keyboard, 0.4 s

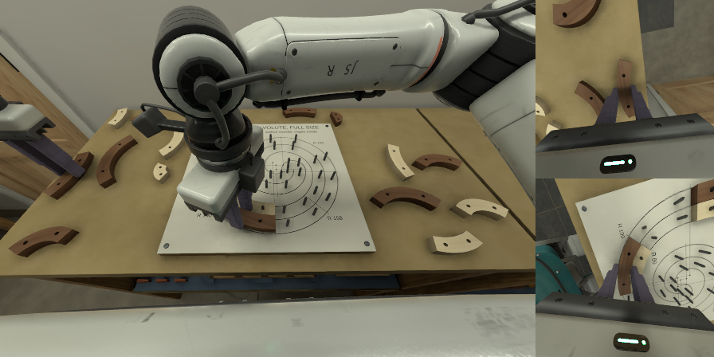R -51 316 153, 0 100 1, 37 0 93, 30. L -495 343 284, 0 100 0, -100 0 3, 29. Base. Head -2 53. Camera 366, 0 80 60, 100 0 0

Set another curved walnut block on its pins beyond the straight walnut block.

R> z14 L> r5 x12
